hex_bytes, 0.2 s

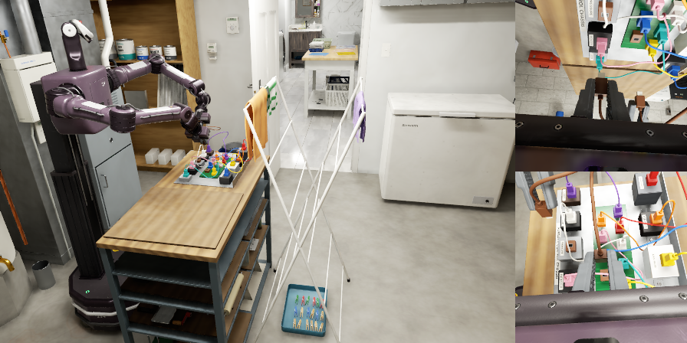R -300 661 1769, 16 73 66, 97 -1 -23, 15. L -353 661 1881, -16 74 -66, 97 0 -23, 15. Base. Camera 848, -2 43 90, 100 4 0

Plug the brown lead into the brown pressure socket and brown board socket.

7127ED866800800800FFF85278087D800800800FFF800800800
